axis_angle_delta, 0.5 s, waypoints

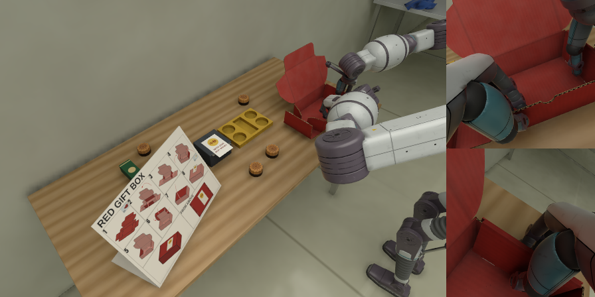R 653 -109 806, 6 19 -98, 4 -98 -18, 16, tips 20 36 153, 30 73 152, 6 73 152. L 583 66 839, 1 -26 -96, -100 3 -2, 0, tips 22 -52 150, 30 -68 153, 6 -70 153. Base. Camera 188 1099 1697, 52 -46 -72, -69 -72 -4

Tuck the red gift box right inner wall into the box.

right position: 0.3 -0.6 0.6; rotation: 1.00 0.04 0.00 14.3; gripper: 0.0; thumb: 0.5 3.3 -1.2; index: 0.0 -1.5 -0.4; middle: 0.0 -0.5 -0.1
left position: 0.0 0.1 -1.2; rotation: 0.46 0.87 0.15 0.8; thumb: 0.3 -2.5 -1.1; index: -0.1 1.9 -0.8; middle: 0.1 0.8 -0.3
